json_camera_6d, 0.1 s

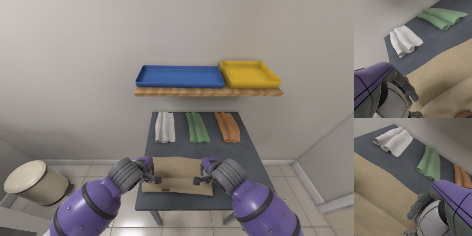R 113 245 564, -6 79 60, 1 -61 80, 20, tips 15 30 124, 21 64 125, 4 64 125, -12 63 122. L -111 243 566, 6 80 60, 1 60 -80, 18, tips 15 -31 124, 21 -64 125, 4 -63 125, -13 -63 122. Base. Head 0 45. Camera 631, 0 -71 -70
{"right": {"position": [0.113, 0.245, 0.564], "rotation": [-0.998, -0.054, -0.030, 0.009, -0.605, 0.796], "gripper": 0.020, "thumb": [0.015, 0.030, 0.124], "index": [0.021, 0.064, 0.125], "middle": [0.004, 0.064, 0.125], "ring": [-0.012, 0.063, 0.122]}, "left": {"position": [-0.111, 0.243, 0.566], "rotation": [0.998, -0.055, -0.026, 0.013, 0.603, -0.798], "gripper": 0.018, "thumb": [0.015, -0.031, 0.124], "index": [0.021, -0.064, 0.125], "middle": [0.004, -0.063, 0.125], "ring": [-0.013, -0.063, 0.122]}, "base": [0.000, 0.000, 0.000], "head": [-0.001, 0.780]}

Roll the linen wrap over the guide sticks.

{"right": {"position": [0.123, 0.247, 0.560], "rotation": [-1.000, -0.014, -0.008, 0.003, -0.676, 0.737], "gripper": 0.015, "thumb": [0.015, 0.031, 0.124], "index": [0.021, 0.062, 0.125], "middle": [0.004, 0.062, 0.125], "ring": [-0.012, 0.061, 0.122]}, "left": {"position": [-0.122, 0.244, 0.564], "rotation": [1.000, -0.019, -0.006, 0.009, 0.676, -0.737], "gripper": 0.013, "thumb": [0.015, -0.032, 0.124], "index": [0.021, -0.062, 0.125], "middle": [0.004, -0.062, 0.125], "ring": [-0.013, -0.061, 0.122]}, "base": [0.000, 0.000, 0.000], "head": [-0.001, 0.779]}
